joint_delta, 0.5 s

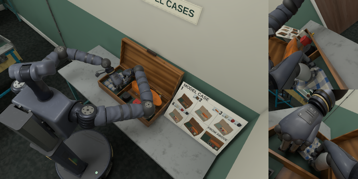R joints 75 55 -79 91 106 -59 -43, 553 -209 59, 1 2 -100, 32 95 2, 2, tips 15 33 125, 21 50 125, 4 51 126, -13 51 122, -28 53 110. L joints 93 1 -105 77 125 -47 -48, 449 -176 58, -1 -2 -100, 32 95 -2, 0, tips 14 -35 124, 21 -49 125, 4 -52 126, -13 -48 123, -27 -49 110. Torso joints 607. Base. Camera -206 -612 1122, 54 24 -81, 41 -91 0

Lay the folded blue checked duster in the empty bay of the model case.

R499500500498500500498525t500493499i500518500m500517499r500516500l501517500 L500501499501500501501499t502482493i499510496m500506497r500501499l500500500 B500500500
